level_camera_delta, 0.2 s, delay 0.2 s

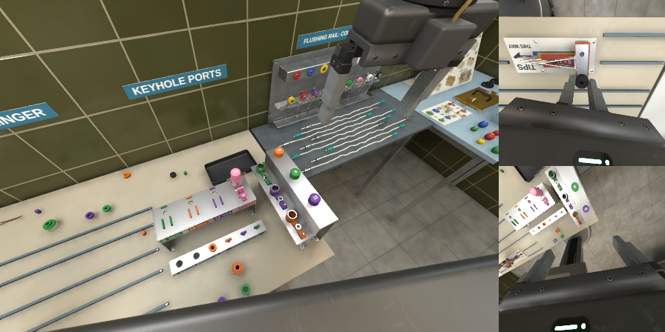R 164 167 228, 0 100 0, 99 0 14, 110. L -579 582 -123, 0 100 0, -98 0 -21, 24. Base. Camera 690, 0 79 61, 100 0 0

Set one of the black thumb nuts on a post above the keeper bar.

R500500500 L502500501500604500495 B500500500
